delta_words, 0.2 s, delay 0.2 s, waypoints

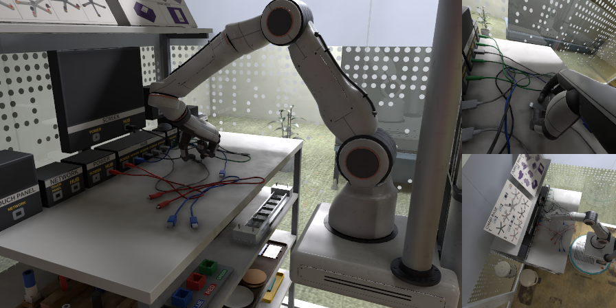R -115 409 1235, -12 96 24, 89 0 46, 7, tips 25 47 155, 26 86 157, 9 64 91, -14 61 81, -32 59 74. Base. Camera 415, 0 30 95, 100 1 0

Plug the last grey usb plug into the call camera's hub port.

R right 1 down 2 near 4 tipaway 10 cw 1 tipleft 5 open 5t500496500i499504500m500499512r500495510l502496509 B501500500
